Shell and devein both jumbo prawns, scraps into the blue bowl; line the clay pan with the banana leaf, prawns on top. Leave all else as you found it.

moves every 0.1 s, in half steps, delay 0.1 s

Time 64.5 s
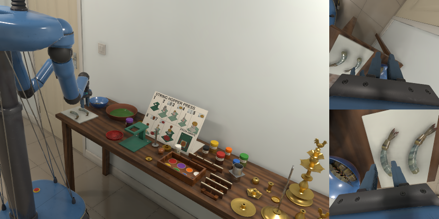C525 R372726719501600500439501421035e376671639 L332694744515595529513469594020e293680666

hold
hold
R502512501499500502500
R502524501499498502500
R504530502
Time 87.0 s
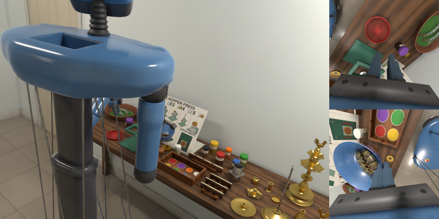C525 R516692568510593535477536410003e505682480 L450693635513595530508469595020e417680554

B490453502
B490455502
B490457502
B491460502
B492462502
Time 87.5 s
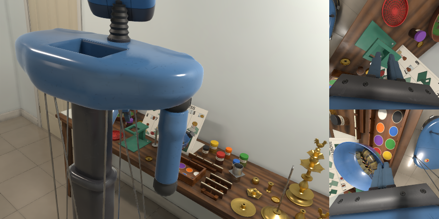C525 R536692552509593535477536409003e525682465 L468693619513595530507469595020e436680538

B493465502
B493467502
B493470501
B494473501
B495477501
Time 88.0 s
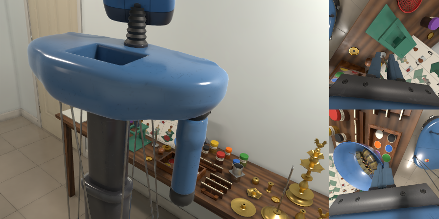C525 R549692542509593535478536409003e537682456 L481694608513595530507469595020e448680528

B496480501
B496483501
B497486501
B498490501
B498493500
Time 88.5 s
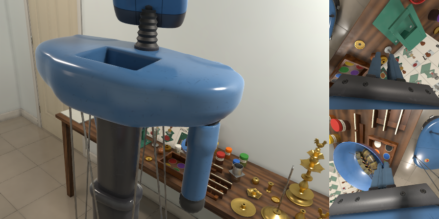C525 R558692535509593535478536409003e546682449 L490693601513595530506469595020e457680521

hold
hold
hold
hold
hold
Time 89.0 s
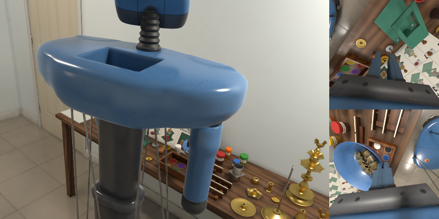C525 R558692534509593535478536409003e547682448 L490694600513595530506469595020e457680520

hold
hold
R521498499500504500500
R542500501500506500500
R568500502500510500500
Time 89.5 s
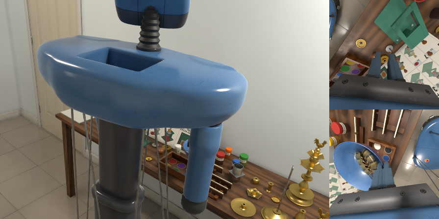C525 R561692534509593534476535410003e546682449 L490693600513595530506469595020e457680520

R590500502500514500500
R602500501500516500500
R606502501498516499500
R606500501498518499500
R606500503500518500500
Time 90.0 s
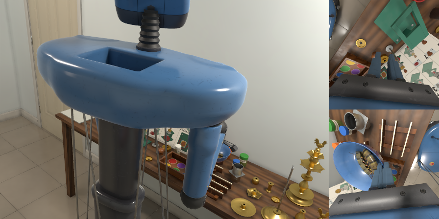C525 R587693534513594531464534413003e549682459 L490693600513595530506469595020e457680520

R606500503500516500500
R605500500498516499500
R606500501498516499500
R606502503498518499500
R604504506498520499500
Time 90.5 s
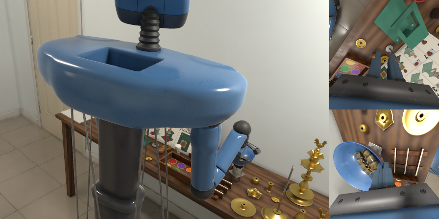C525 R613694534516595528452532418003e558681468 L490693600513595530506469595020e457680520

R602508514498520499500
R600514522498522499500
R598520532500524500500
R593526541500526500500
R587530545498526499500
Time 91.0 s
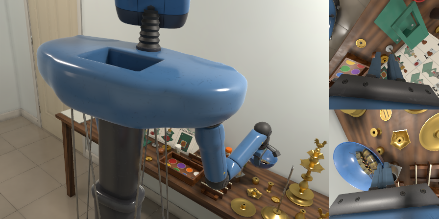C525 R644698540520596522434530431003e578674481 L490693600513595530506469595020e457680520

R572536540498522499500
R558542533498516499500
R539542521501510498500
R520534510
R505520504
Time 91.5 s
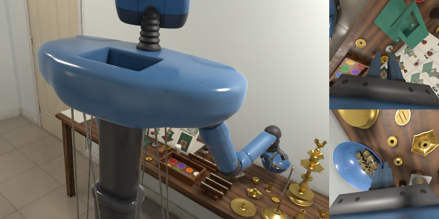C525 R660709547522596517424528441003e586668488 L490694600513595530506469595020e457680520

R499504502
hold
hold
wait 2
R499498502
hold
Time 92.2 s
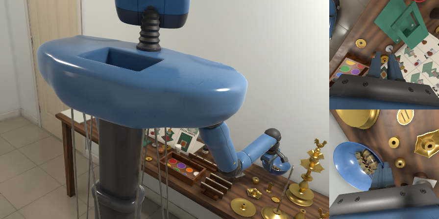C525 R661711548523596517424528441003e586668488 L490693600513595530506469595020e457680520

hold
hold
R500516500
R500534500
R501546498
R502550496498502499500
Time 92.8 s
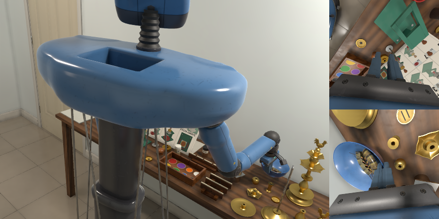C525 R661718548523596517424528441003e586668488 L490693600513595530506469595020e457680520

R502548496
R500538500
R498528499
R498522499
hold
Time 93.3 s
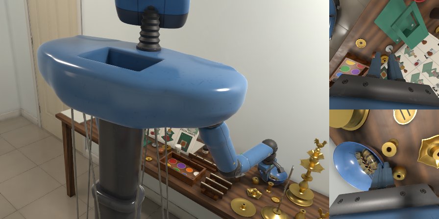C525 R661728548523596516424528442003e586668488 L490694600513595530506469595020e457680520

R500502500
R500498500
hold
R500498500500500500511
hold
hold
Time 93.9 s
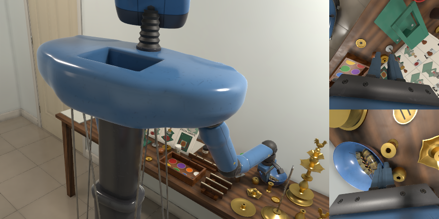C525 R661729548523596516424527442004e586668488 L490694600513595530506469595020e457680520

hold
R499496497
R495482496
R490462493
R477440489
